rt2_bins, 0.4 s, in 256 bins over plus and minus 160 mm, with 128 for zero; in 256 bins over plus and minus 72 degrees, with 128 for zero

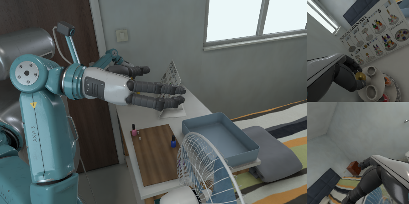R 521 -299 641, 86 48 -18, 48 -87 -6, 96, tips 15 -12 123, 21 106 124, 4 106 125. L 348 780 195, 3 2 -100, -93 -37 -3, 25, tips 15 -27 124, 24 -67 125, 7 -67 125. Base. Camera 507 -663 805, 0 87 -50, 100 -3 -5

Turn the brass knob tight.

0 128 128 128 128 128 128 0 128 128 128 128 128 128 128 128 128 128 127 128 128 128 191 180 128 130 128 128 127 128 128 128 128 128 128 128
